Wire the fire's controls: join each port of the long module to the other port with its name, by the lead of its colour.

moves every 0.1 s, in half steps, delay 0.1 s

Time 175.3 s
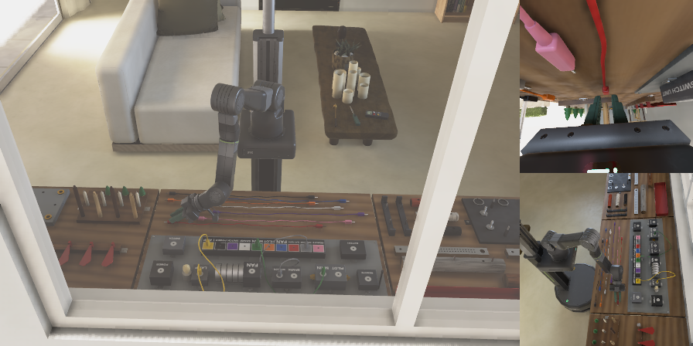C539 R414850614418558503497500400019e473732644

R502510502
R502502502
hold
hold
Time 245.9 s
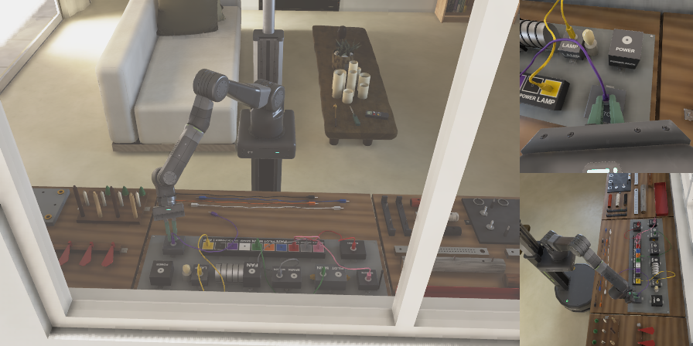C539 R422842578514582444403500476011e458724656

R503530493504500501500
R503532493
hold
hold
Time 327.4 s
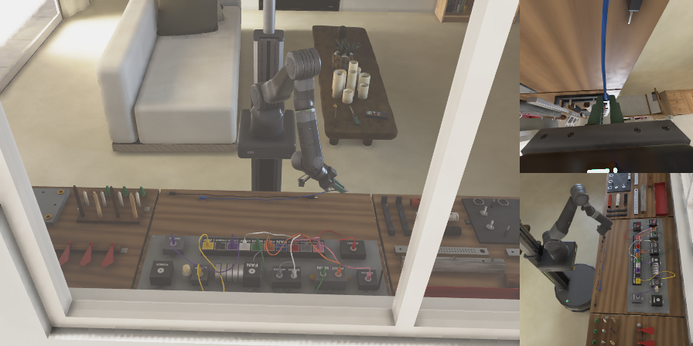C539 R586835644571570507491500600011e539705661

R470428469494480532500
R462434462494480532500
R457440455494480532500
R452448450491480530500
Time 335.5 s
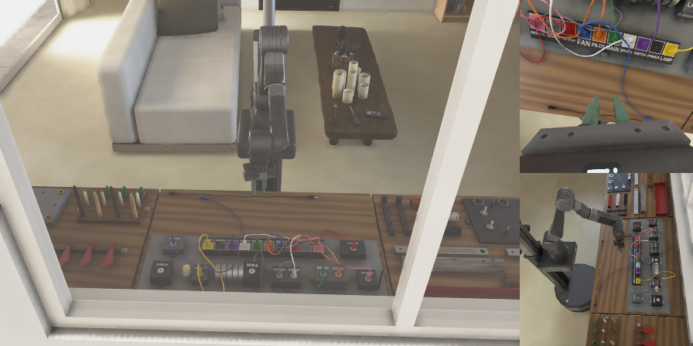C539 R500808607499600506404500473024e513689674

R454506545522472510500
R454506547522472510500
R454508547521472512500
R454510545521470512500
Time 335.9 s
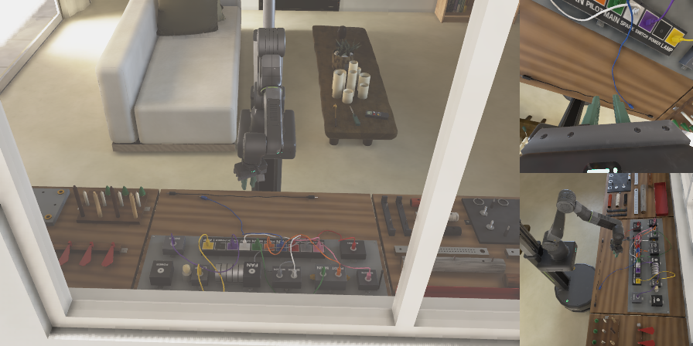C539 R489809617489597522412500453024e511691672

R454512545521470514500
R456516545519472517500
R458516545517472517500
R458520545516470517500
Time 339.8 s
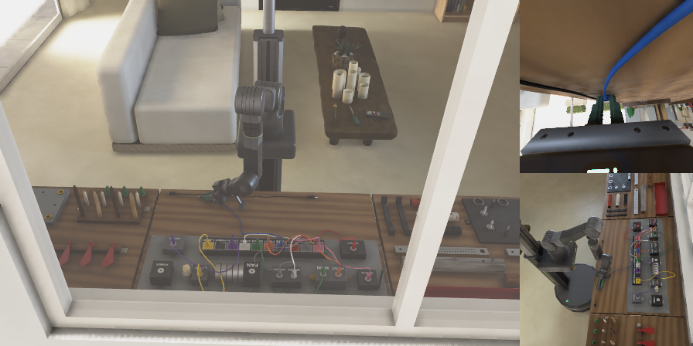C539 R444853650423557529464500407011e493730639

hold
R500484502500500498500
R502464500497502494500
R505436493493504487500
R509414484492506479500
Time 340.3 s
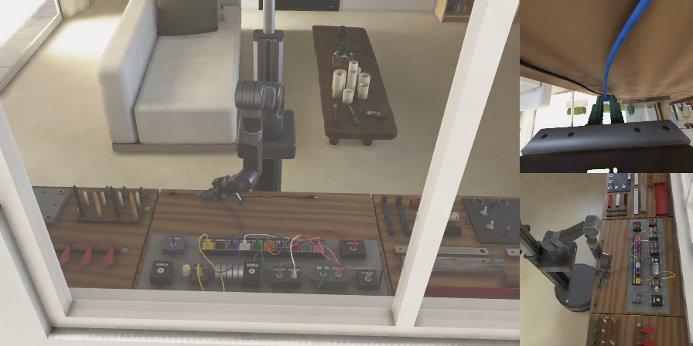C539 R444848650425560529464500407011e493725642

R515404473489508476500
R521406459487510472500
R526414446486510470500
R532424433486510470500
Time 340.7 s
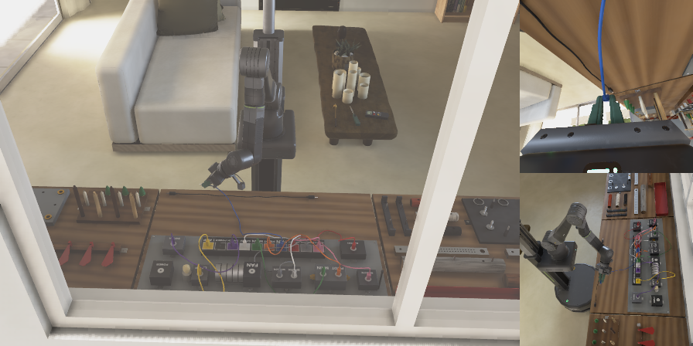C539 R447828643441576527458500409011e497702659

R538436422486510468500
R541444415484510468500
R544454410482510469500
R545462406482510469500
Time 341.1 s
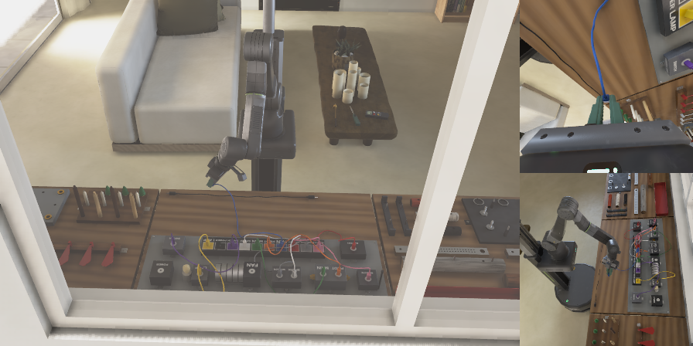C539 R456814625463590521451500413011e500693669

R546472402482510469500
R546480400480510469500
R546484400478510470500
R548488399478512470500
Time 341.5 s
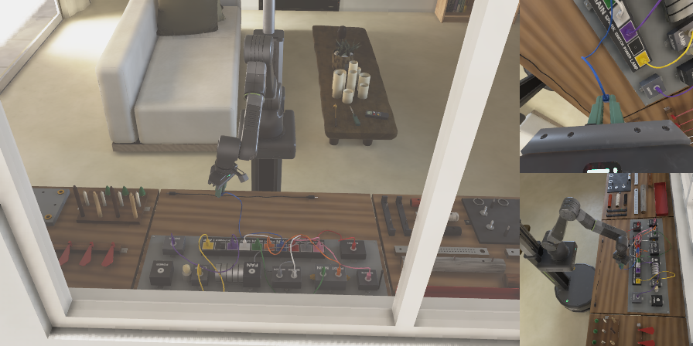C539 R466808602486599509445500417011e500695667

R548494399478512470500
R548496397476510470500
R548500397476510470500
R546506400476512472500
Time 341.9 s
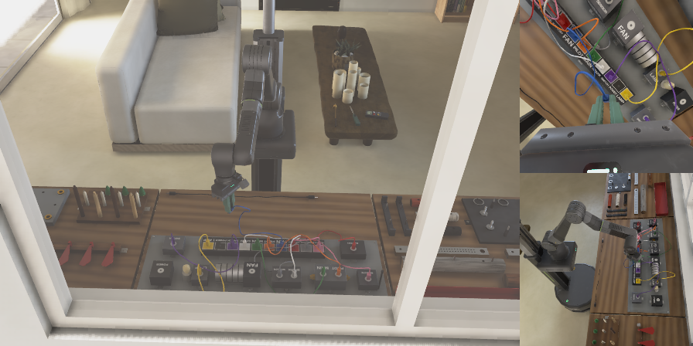C539 R477807579509599493438500421011e499701660

R546514400474512472500
R546522402474512472500
R543534404474510472500
R540548413475510474500
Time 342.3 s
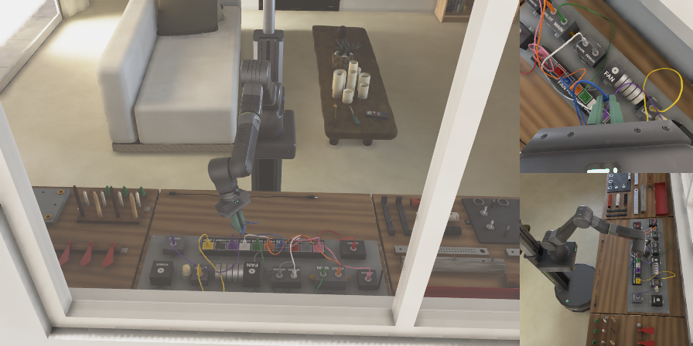C539 R488811557528592474432500427011e498710651

R533564429478510480500
R524572446483508485500
R515564471490504492500
R506546489
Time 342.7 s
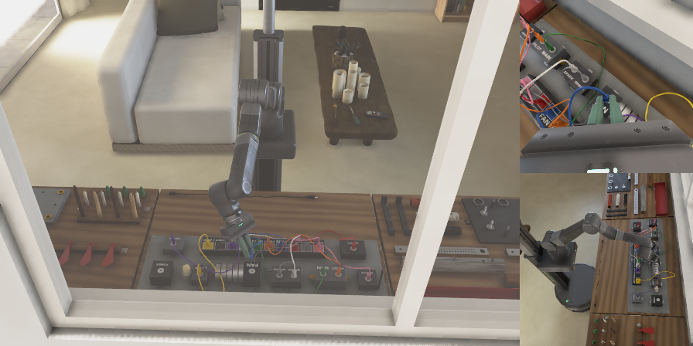C539 R495824542539583460428500430011e496724642

R502524498500502498500
R500508502500502500500
R499500504
hold
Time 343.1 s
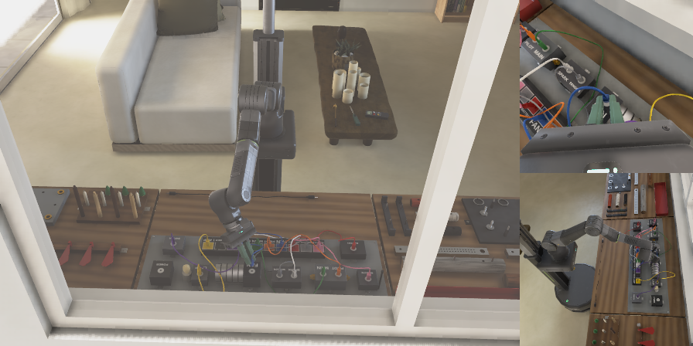C539 R495829541539582459428500431011e496728640

hold
hold
R500512502
R501524504
R501526504
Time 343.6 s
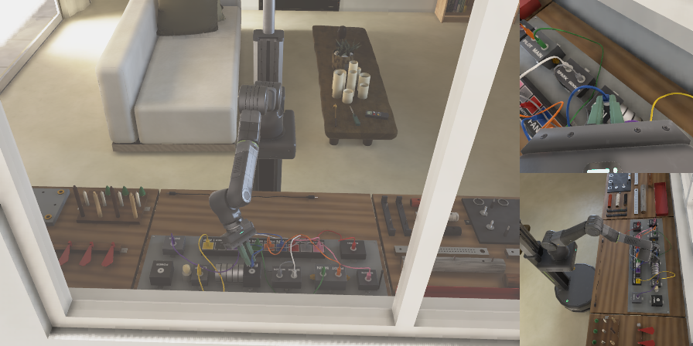C539 R495831541539582459428500431011e496729639

R498522502
R500518502
R500514502500500500500
R500514502
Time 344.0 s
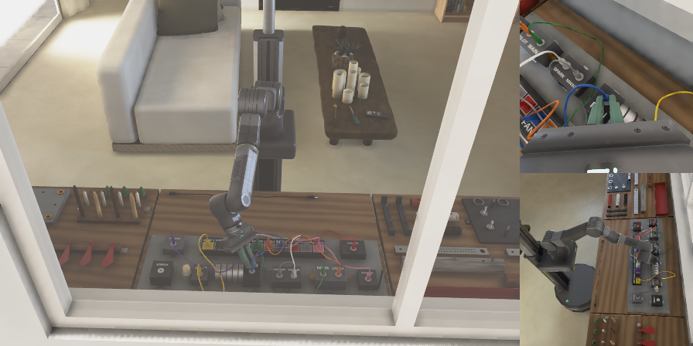C539 R495834541540582458428500431011e496731638

hold
hold
hold
R502518502
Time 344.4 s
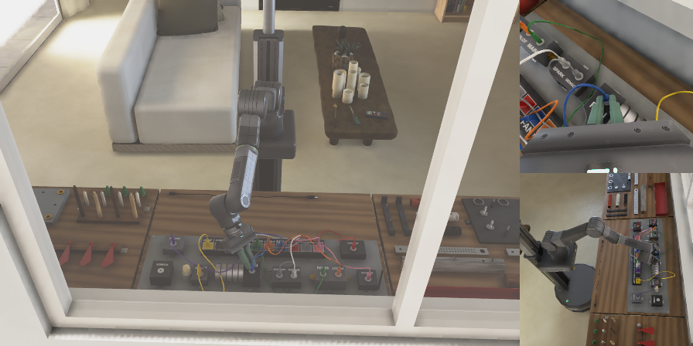C539 R495835541540582459428500431011e495732638

R504528499503500504500
R504536497
R506544497
R506544497
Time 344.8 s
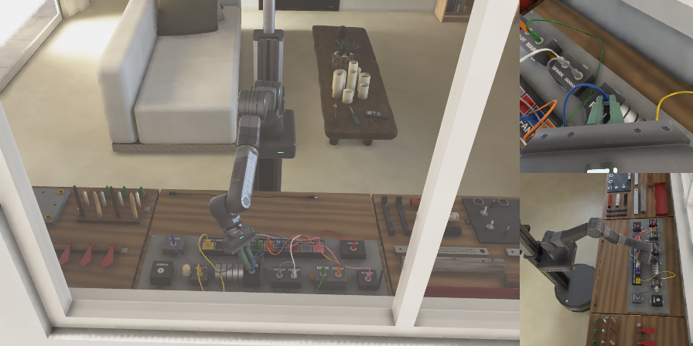C539 R495836541540582459428500431011e496733637

hold
R506536497
hold
R506532497
R502516500
R500498502502500502500
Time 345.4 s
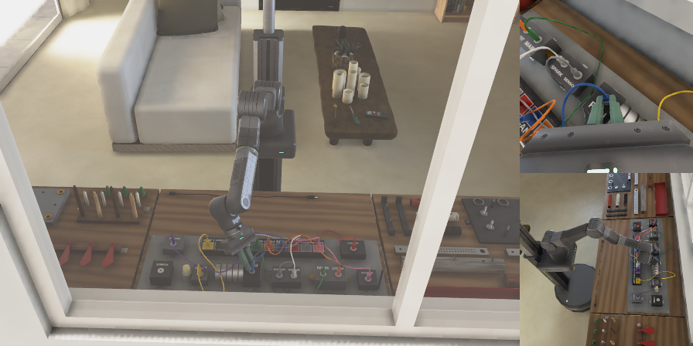C539 R495837541540582458428500431011e495734637

R500494502
R500494502500500500500
hold
hold
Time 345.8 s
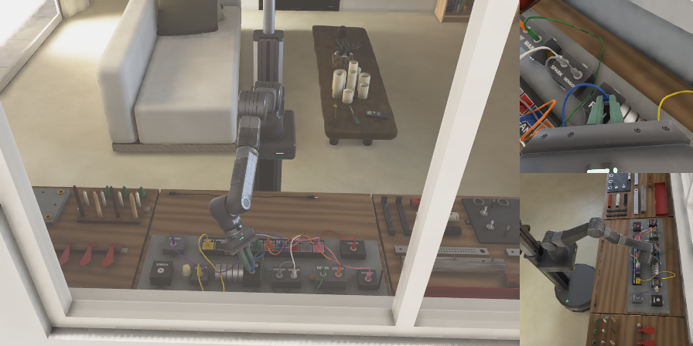C539 R495837541539582459428500431011e496733637

R500494502500500500510
R500494502500500500508
hold
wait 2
R501502504
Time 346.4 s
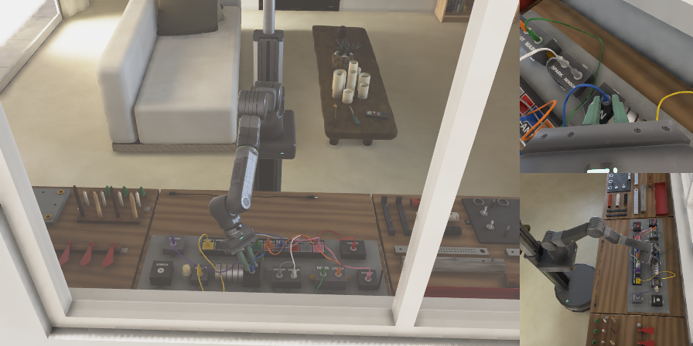C539 R495836541539582459428500431021e496732637

hold
hold
hold
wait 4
R496484509500500500503
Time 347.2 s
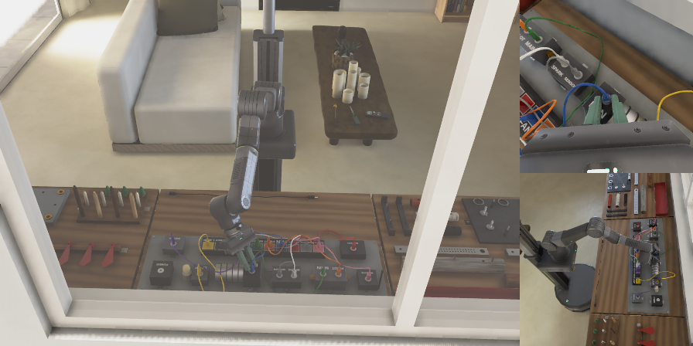C539 R495836541540582459428500431019e496732637

R489466516500500500505
R482438522500500502500
R479418526503498504500
R477408531510496510500
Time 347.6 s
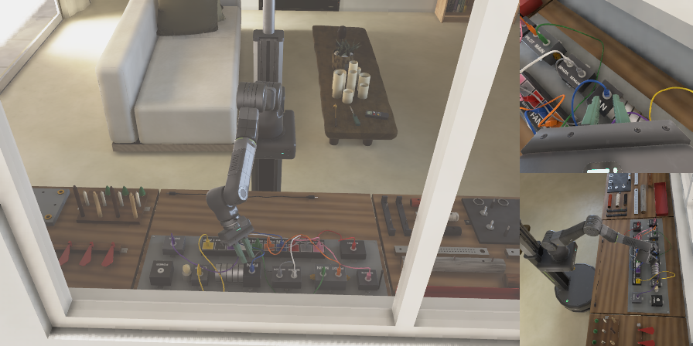C539 R492827545539583460428500431024e495726641

R475412537515492515500
R468430555520490521500
R457452575523488524500
R450472589523486526500
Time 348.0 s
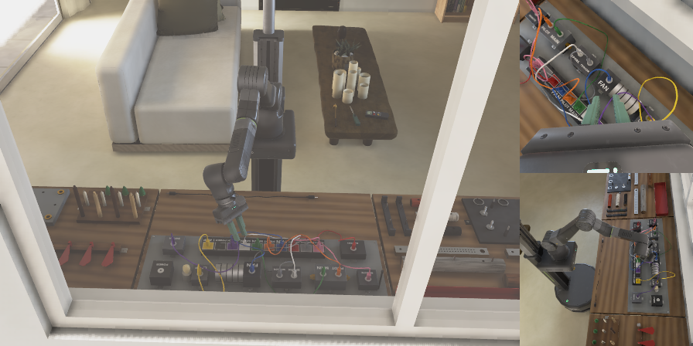C539 R485810555530591473433500426024e496714648

R445486596524486528500
R443496598524488528500
R445500598524488528500
R446504600522486530500
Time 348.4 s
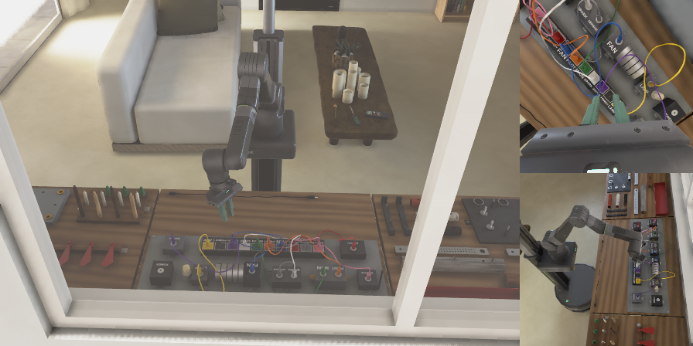C539 R473807575512599491440500420024e496706656

R444506600520486531500
R444506600520488531500
R444508600520488531500
R446512600518486531500
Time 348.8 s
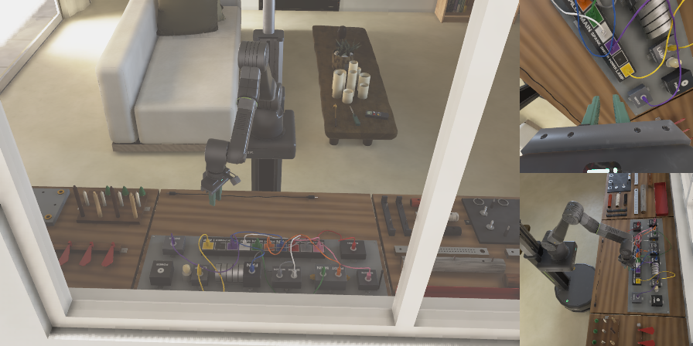C539 R460808596490599506448500415024e496699663

R445514598518486531500
R445516598519488533500
R445520598517488534500
R445526596514486532500
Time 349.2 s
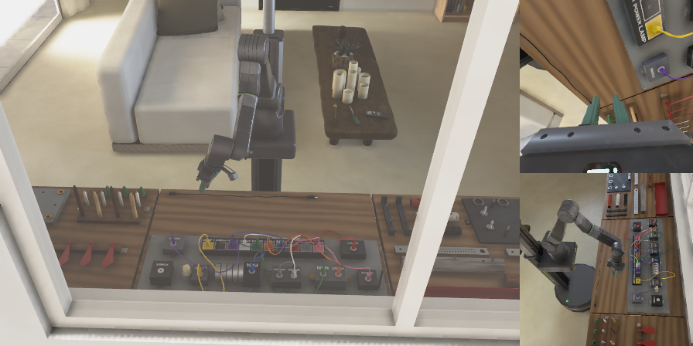C539 R448812618466592517457500410024e496694668

R447530594514486532500
R448538591515488534500
R451546587513488534500
R458556577510488533500
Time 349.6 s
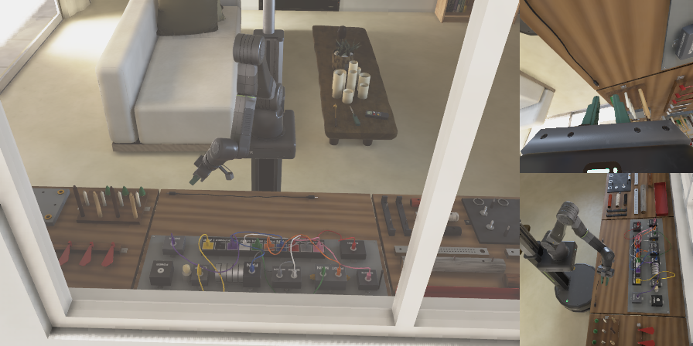C539 R436819638442579521466500406024e492695668

R464564568510488531500
R471574552510488529500
R478578537507488525500
R488564521503492516500
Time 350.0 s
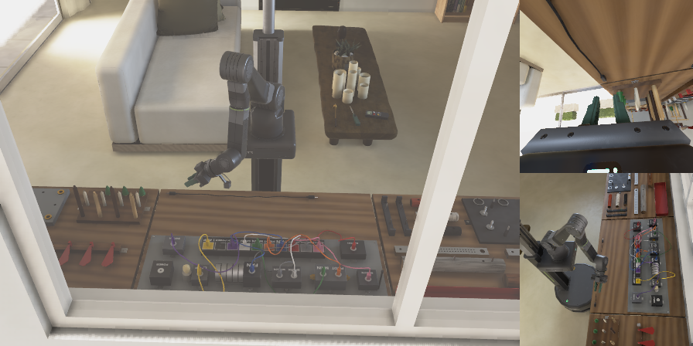C539 R428835651425562521474501403024e481707658

R496542511500496508500
R499518506
R501504504500500502500
hold
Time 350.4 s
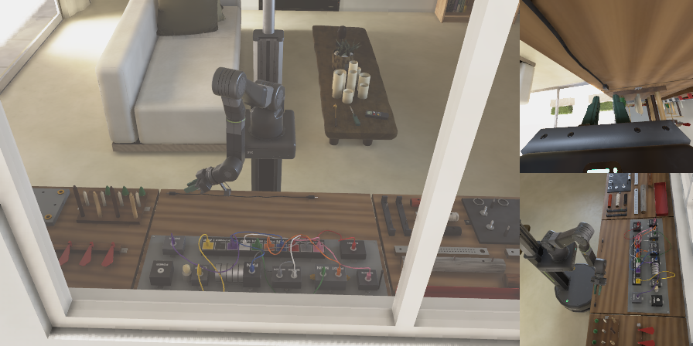C539 R427843653420558519477500403024e475719651

R502498500
hold
hold
R485504505500498500500
R467510510500494500500
